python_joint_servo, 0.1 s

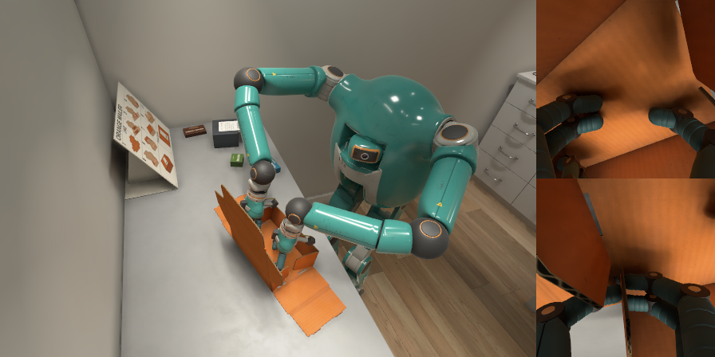R joints 114 43 -112 95 83 -51 6, 551 -89 15, 30 0 -95, 25 96 8, 0, tips 0 -11 129, 12 4 131, -12 4 129. L joints 86 41 -71 89 76 -74 -68, 531 43 3, 14 -16 -98, 71 71 -1, 44, tips 0 31 129, 12 -30 128, -12 -30 130. Torso joints 455. Base. Camera 906 429 831, -48 -56 -68, -77 64 2
right.servo_j([1.998, 0.749, -1.956, 1.657, 1.456, -0.897, 0.100])
right.gripper.move(0.000)
right.move_thumb(0.000, -0.011, 0.129)
right.move_index(0.012, 0.004, 0.131)
right.move_middle(-0.012, 0.004, 0.129)
left.servo_j([1.500, 0.711, -1.238, 1.558, 1.318, -1.285, -1.191])
left.gripper.move(0.044)
left.move_thumb(0.000, 0.031, 0.129)
left.move_index(0.012, -0.030, 0.128)
left.move_middle(-0.012, -0.030, 0.130)
torso.move(0.455)
base.move(0.000, 0.000, 0.000)

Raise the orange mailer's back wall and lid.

right.servo_j([1.964, 0.733, -1.961, 1.626, 1.442, -0.879, 0.094])
right.move_thumb(0.000, -0.001, 0.122)
right.move_index(0.012, -0.004, 0.125)
right.move_middle(-0.012, -0.003, 0.127)
left.servo_j([1.488, 0.700, -1.259, 1.549, 1.278, -1.266, -1.176])
left.gripper.move(0.053)
left.move_thumb(0.000, 0.033, 0.130)
left.move_index(0.012, -0.043, 0.138)
left.move_middle(-0.012, -0.030, 0.131)
torso.move(0.453)
